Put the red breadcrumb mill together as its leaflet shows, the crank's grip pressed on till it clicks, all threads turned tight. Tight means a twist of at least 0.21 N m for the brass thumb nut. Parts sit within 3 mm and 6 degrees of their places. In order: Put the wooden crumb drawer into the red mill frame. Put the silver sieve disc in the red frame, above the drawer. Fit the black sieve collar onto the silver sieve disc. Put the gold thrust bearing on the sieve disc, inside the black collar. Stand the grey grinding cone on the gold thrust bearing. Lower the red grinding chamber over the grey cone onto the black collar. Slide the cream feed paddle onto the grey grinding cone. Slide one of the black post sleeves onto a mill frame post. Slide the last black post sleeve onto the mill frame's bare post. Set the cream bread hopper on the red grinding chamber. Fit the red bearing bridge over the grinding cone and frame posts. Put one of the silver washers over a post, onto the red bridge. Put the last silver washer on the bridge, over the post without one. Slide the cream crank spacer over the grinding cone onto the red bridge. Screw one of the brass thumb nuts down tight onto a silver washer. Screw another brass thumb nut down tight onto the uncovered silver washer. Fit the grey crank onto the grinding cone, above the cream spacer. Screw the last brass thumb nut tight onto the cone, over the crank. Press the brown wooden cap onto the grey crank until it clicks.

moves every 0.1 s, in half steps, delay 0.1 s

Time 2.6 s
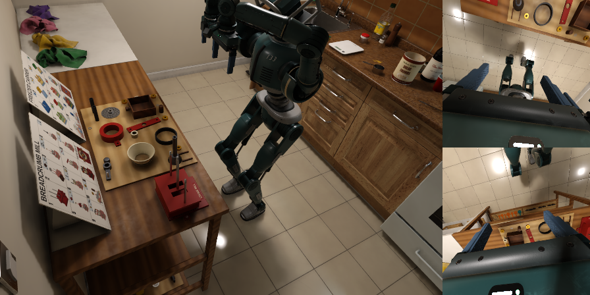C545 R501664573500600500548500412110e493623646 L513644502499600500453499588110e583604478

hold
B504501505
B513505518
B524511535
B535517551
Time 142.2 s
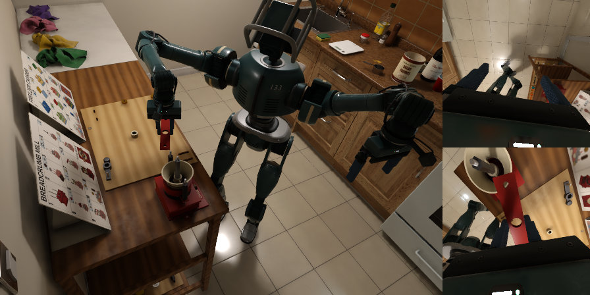C545 R468683443500600500401500484033e444637513 L611644375500600499405499469110e648622432

R548470406498464502500
R542506416498468500500
R526542444498478500500
R512564472498488500500
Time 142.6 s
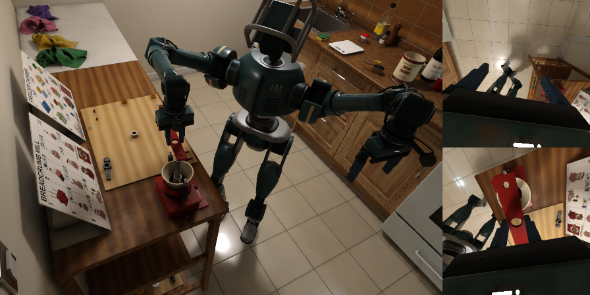C545 R479676423500600500409500458033e456634493 L611644375500600499405499469110e648622432

R502560492
R498542498
R498522500
hold
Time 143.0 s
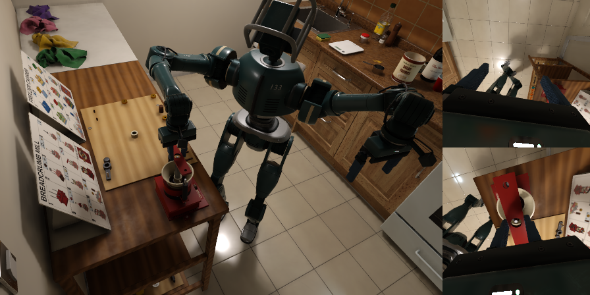C545 R480688419500600499412500453033e456640490 L611644375500600499405499469110e648622432

hold
hold
hold
R502500500500500502500
R502502500500500504500
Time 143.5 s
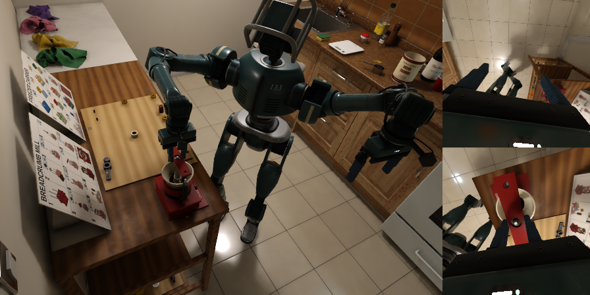C545 R480689419500600499412500453033e456640490 L611644375500600499405499469110e648622432

R502506500500500504500
R500508500
R500510500
R500508500
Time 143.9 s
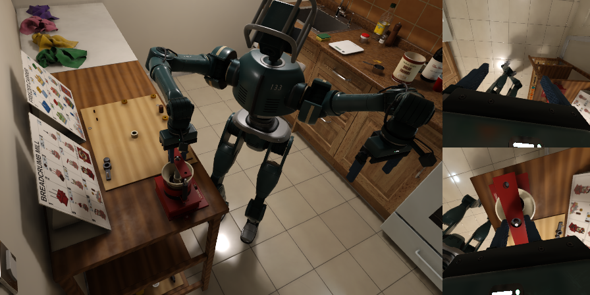C545 R480690419498600499412498453033e456640490 L611644375500600499405499469110e648622432

hold
hold
R500500502
hold
R500502500
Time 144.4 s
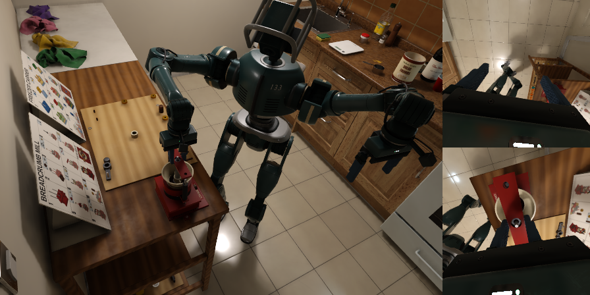C545 R480691419498600499412498453033e456641490 L611644375500600499405499469110e648622432

R500508500
R500518500500498502500
R500522500
R500522500
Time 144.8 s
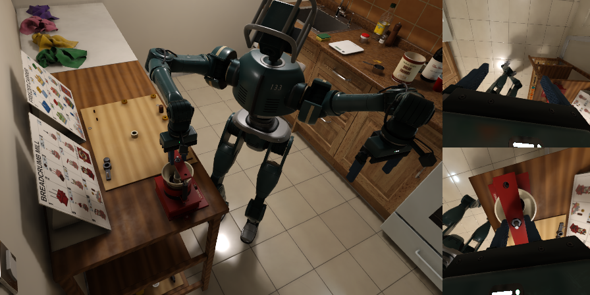C545 R480693419497600499412497453033e455641490 L611644375500600499405499469110e648622432

R500518500
R500512500
R500506500
hold
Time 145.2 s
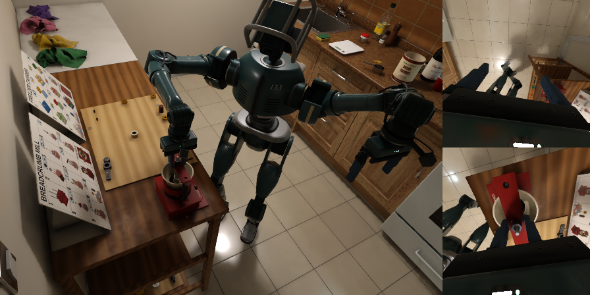C545 R480697419497600499412497453033e455643489 L611644375500600499405499469110e648622432

hold
hold
R500508500
R500516500
R500520500500502498500
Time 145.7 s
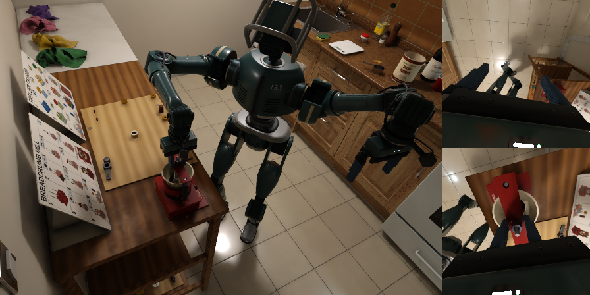C545 R480698419497600499412497453033e455643489 L611644375500600499405499469110e648622432

R500518500
R500516500
R500512500e502498500
hold
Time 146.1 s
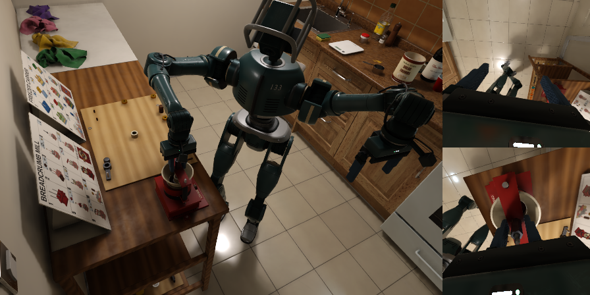C545 R480702419498600499412498453033e454645489 L611644375500600499405499469110e648622432

hold
hold
R500504500500500500511
hold
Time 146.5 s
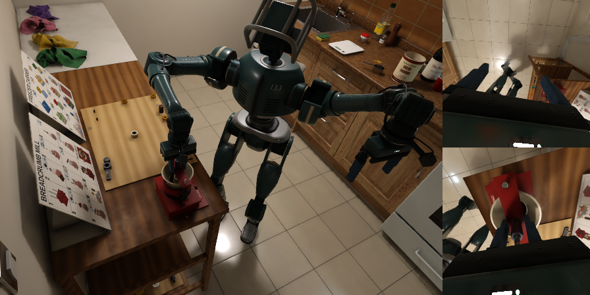C545 R480703419498600499412498453033e454645489 L611644375500600499405499469110e648623432

hold
hold
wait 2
R500486500
R500466500
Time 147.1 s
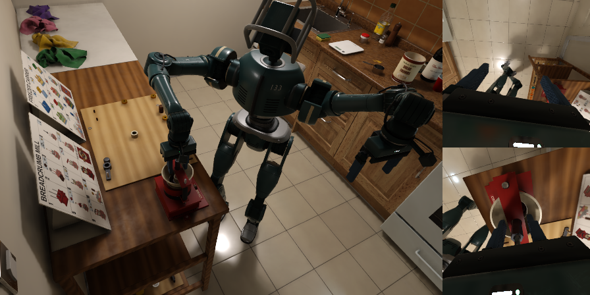C545 R480703419498600499412498453044e454645489 L611644375500600499405499469110e648622432

R502438500
R498424504500502500500
R474436524500514500500
R446464544502528500500
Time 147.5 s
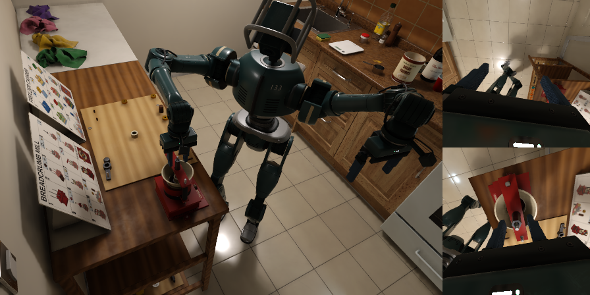C545 R480692419498600499411498454044e456640490 L611644375500600499405499469110e648622432

R420500562502540500500
R410528572500548498500
R406542576500550498500e446518586
R406544576500550500500e456518586
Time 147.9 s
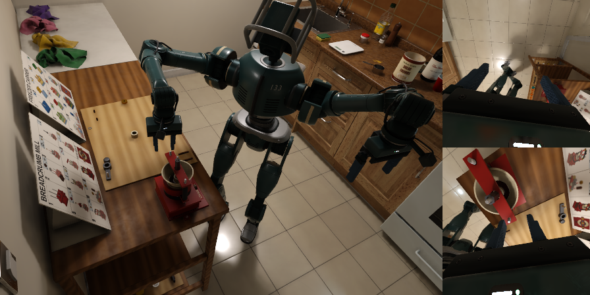C545 R465690431498600500402498479044e446640504 L611644375500600499405499469110e648623432

R406542576502550500500
R408542576502550500500
R406542576500550500500
R408542576500548500500
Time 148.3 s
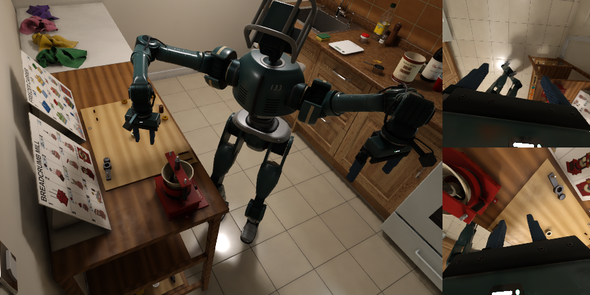C545 R445699448499600500401499517044e438646522 L611644375500600499405499469110e648622432

R408542576500548500500
R406542574500550500493
R406542576500550500500e496522562
R406542576500550500500
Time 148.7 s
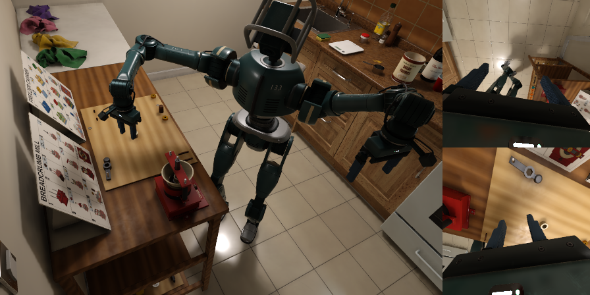C545 R425708464500600500414500552043e434653538 L611644375500600499405499469110e648622432

R406540574500550500500
R408542576500550500500
R408540576500548500500
R406540576500548502500
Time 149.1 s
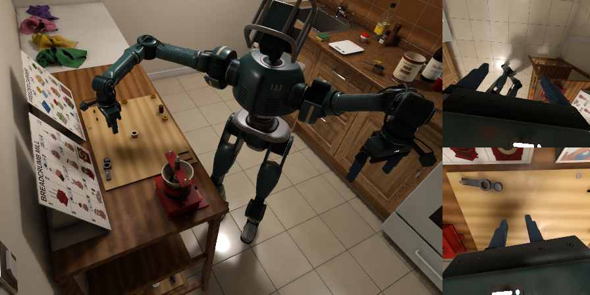C545 R405717479501600499439501580037e434658548 L611644375500600499405499469110e648622432

R406540574500550502500
R406542574500550502500
R408542574500548502500
R410542572500548502491e494512468
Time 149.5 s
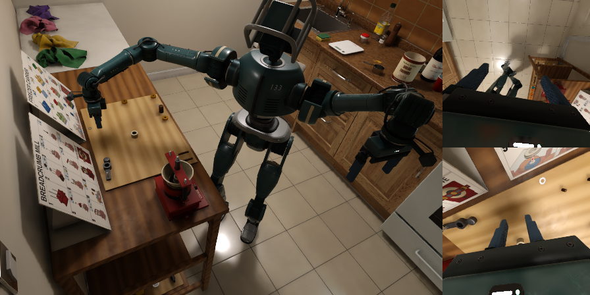C545 R384726496501600499473501596037e434662551 L611644375500600499405499469110e648622432

R426548558500540502500e492516456
R446552540500528502500e496524456
R470548520500514502500e498524464
R490536504
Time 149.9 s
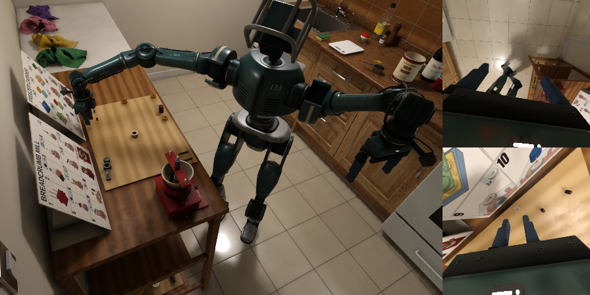C545 R368737509501600499502501600028e433666543 L611644375500600499405499469110e648622432

R498520498
hold
hold
hold
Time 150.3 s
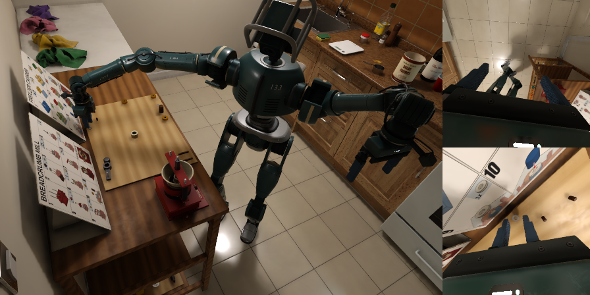C545 R367742509500600499504501600028e433669540 L611644375500600499405499469110e648622432

hold
R502510498
R504522498
R502526498
R500522498
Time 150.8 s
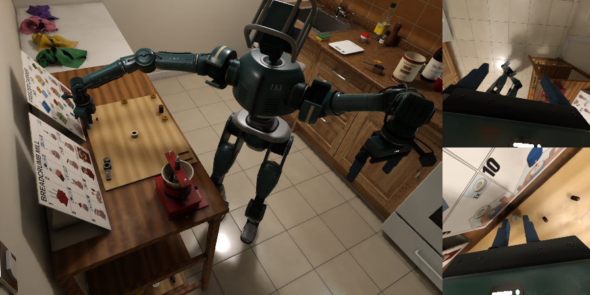C545 R367744509500600499504501600028e433669540 L611644375500600499405499469110e648622432

R500512498
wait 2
R500502500
R500504500
hold
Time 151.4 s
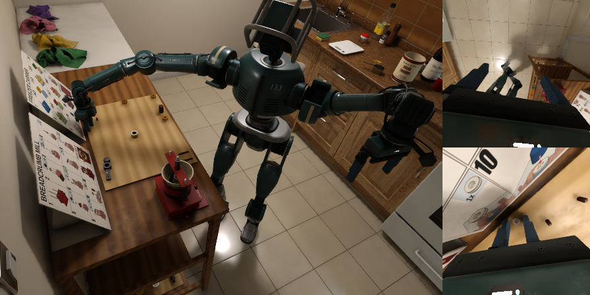C545 R367747509500600498504502600028e433671538 L611644375500600499405499469110e648622432

hold
R500504500500500500472
hold
hold
hold
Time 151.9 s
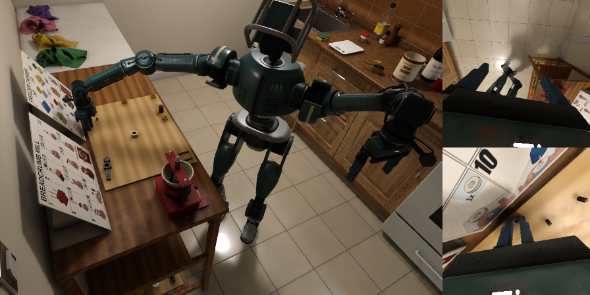C545 R367747509500600498504502600015e433671538 L611644375500600499405499469110e648622432

hold
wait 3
R500490500
R504472496
R518450484500498500500
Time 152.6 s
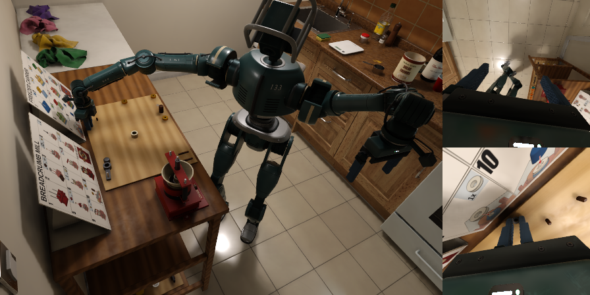C545 R367745509500600498504502600014e433671539 L611644375500600499405499469110e648622432

R540438466500494498500
R564440444500492498500
R582448428500490498500
R590452422500488498500
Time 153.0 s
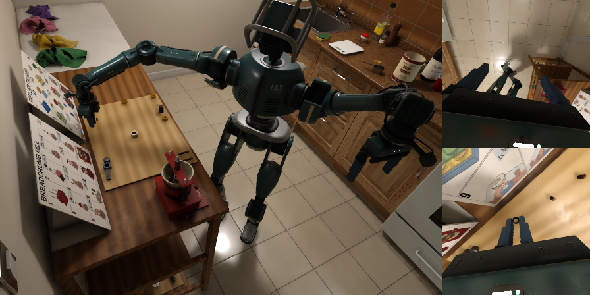C545 R378733500500600498499502600014e434664547 L611644375500600499405499469110e648622432

R592452420500488498500
R592452418500490498500
R592452418500490498500e500474478
R592452420500488498500e500470468
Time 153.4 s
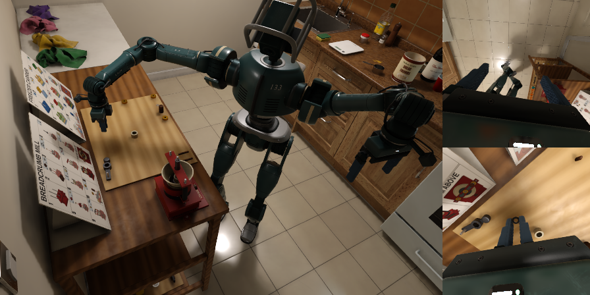C545 R397722483500600499491501600014e434660549 L611644375500600499405499469110e648622432

R592450420500488498500
R592452420500488498500
R590452420500488498500
R592452420500490498500
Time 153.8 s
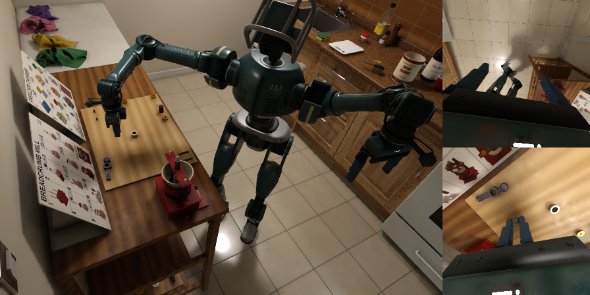C545 R417712466501600499482501598014e434654541 L611644375500600499405499469110e648622432

R592452420500490498500e512462430
R592452420500488498500
R590450420500488498500
R592450420500488498500
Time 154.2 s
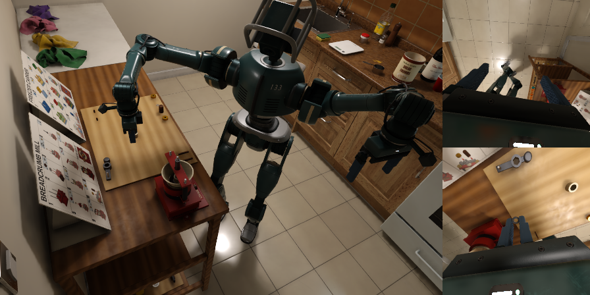C545 R437701449502600500474501597014e437647526 L611644375500600499405499469110e648622432

R592452420500488498500
R592452420500490500500
R592452420500490500500e552468414
R592450420500488500500e562468416
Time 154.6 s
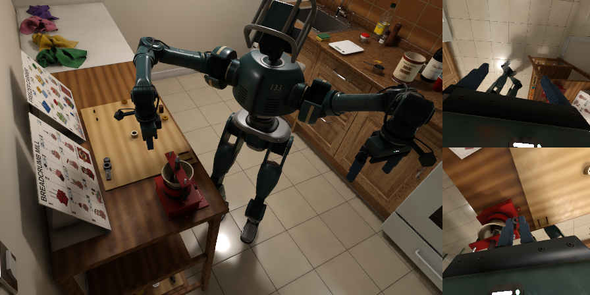C545 R457691432502600501466500594014e444641508 L611644375500600499405499469110e648622432

R590450420500488498500
R590456420498488498500
R588466424498490500500
R580494432500490500500
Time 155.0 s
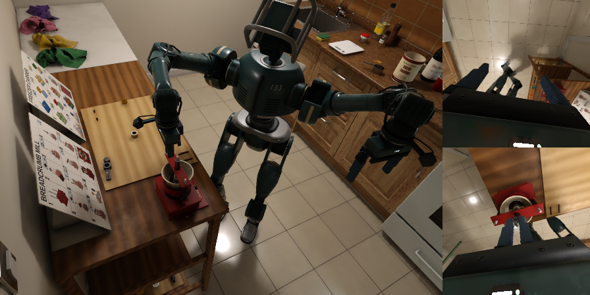C545 R477681415503600501458500591014e459635490 L611644375500600499405499469110e648622432

R568526442500492500500
R542556462498494500500
R520568480
R506560492
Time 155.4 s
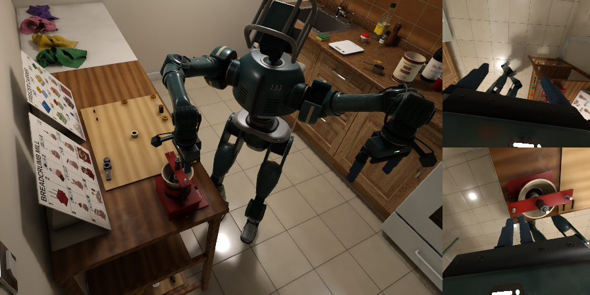C545 R489688405503600502453500588014e471639477 L611645374500600499405499469110e648622432

R502542498
R500522500
hold
hold
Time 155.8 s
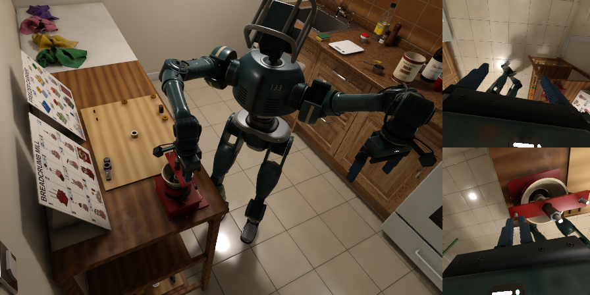C545 R490695404503600501453501588014e470643476 L611644375500600499405499469110e648622432

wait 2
R500504500
R498508502
R498510502
R500510500
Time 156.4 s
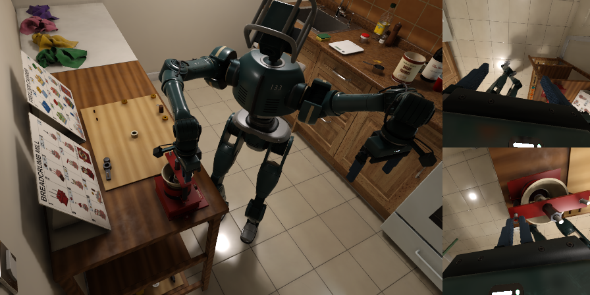C545 R489696404503600501453501588014e470643476 L611644375500600499405499469110e648622432

R500510500
R500510500502500500500
hold
hold
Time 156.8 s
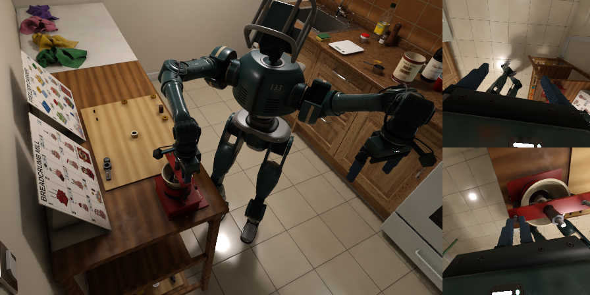C545 R489698404503600501453500588014e469644476 L611644375500600499405499469110e648622432

hold
R500508500
R500514500
R500516500
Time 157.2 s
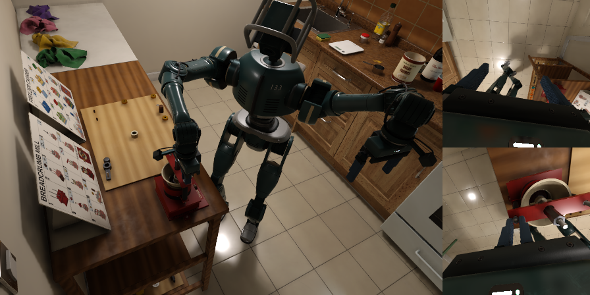C545 R489699404503600502453500588014e470645476 L611644375500600499405499469110e648622432

R500514500
hold
hold
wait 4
R500506500500500500512
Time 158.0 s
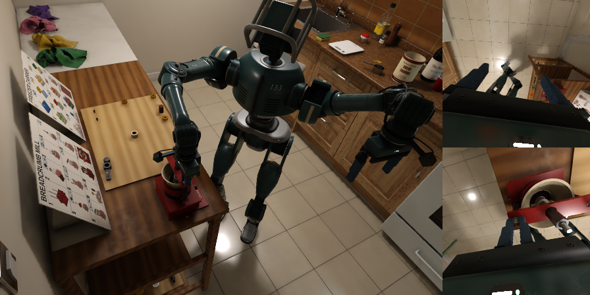C545 R489701404503600501453500588014e469646476 L611644375500600499405499469110e648622432

hold
hold
hold
hold
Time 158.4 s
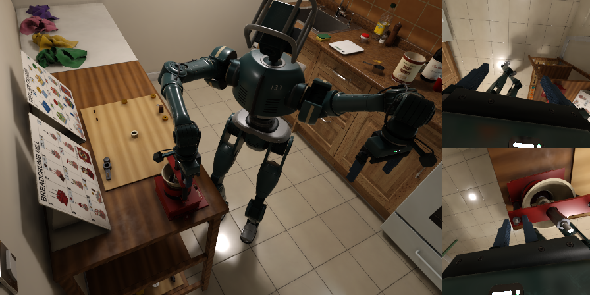C545 R490701404503600501453501588026e469645476 L611644375500600499405499469110e648622432

hold
R498490502
R498472502
R500438500
R498414504
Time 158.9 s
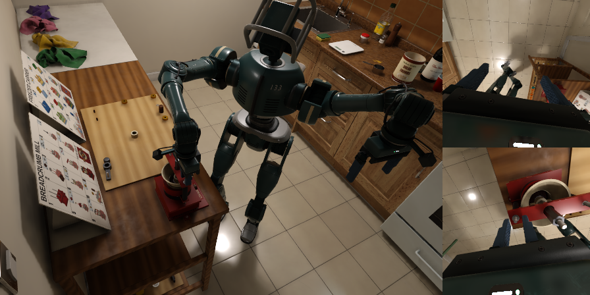C545 R489697404503600501453500588026e469644476 L611644375500600499405499469110e648622432

R486406522
R470418544500498500500
R450462572500494500500e438466568
R438508594500494500500
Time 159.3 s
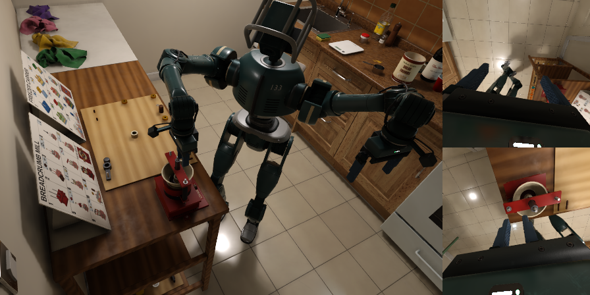C545 R485679411503600501452501588026e468636481 L611644375500600499405499469110e648622432

R432532604500494500500
R432538606500494500500
R434538608502494500500
R439536610502494500500
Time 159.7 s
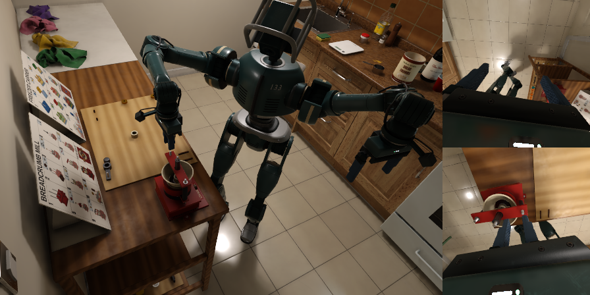C545 R470685433502600500448501585026e450635501 L611644375500600499405499469110e648622432

R443536612500494500500
R447536614500494500500
R449536614502494500500
R453536616502494500500e481542620
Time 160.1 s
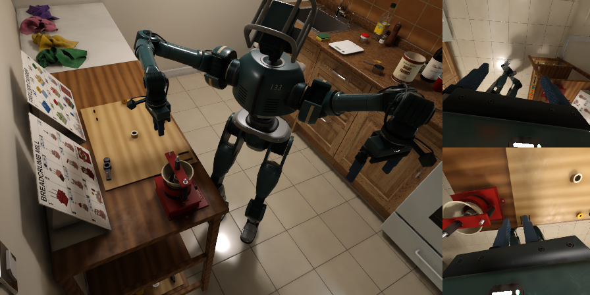C545 R458693457502600500444501583026e438642526 L611644375500600499405499469110e648622432

R459534620502494500500
R463534622502494500500
R467534622502494500500
R471532622502494500500
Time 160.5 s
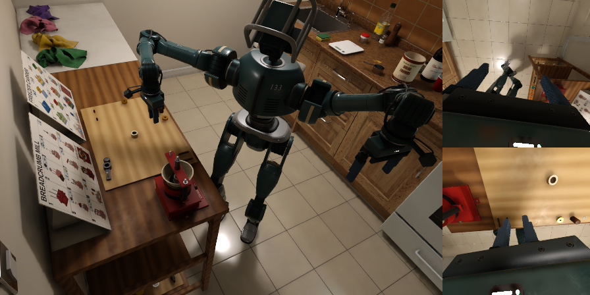C545 R449700482502600500441501581026e436654552 L611644375500600499405499469110e648622432

R475530624500496502500
R479530624500496502500
R483530626502494500500
R485530626502494500500e586564602
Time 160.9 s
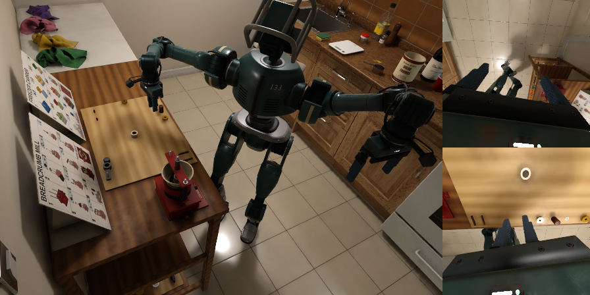C545 R444707508501600499438501578026e444672578 L611644375500600499405499469110e648622432

R487528628502496500500e602532606
R489528630502496500500e612496597
R487528628502496500500e620466591
R487530628502496502500e624450577
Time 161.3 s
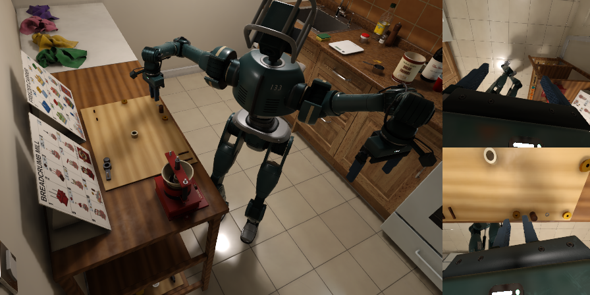C545 R441713535501600499435502576026e465680600 L611644375500600499405499469110e648622432

R489538616502496502500e610468553
R490550600500496502500
R492566576500496500500
R494576554e540512510
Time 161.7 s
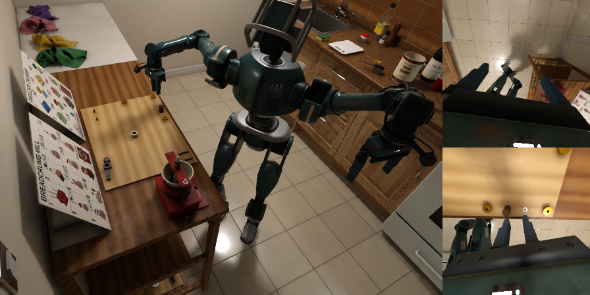C545 R439723558500600499433501574026e489674612 L611644375500600499405499469110e648622432

R498576532e522514504
R500572518e510504502
R500556508e498480502
R500540502500498502503e490470500
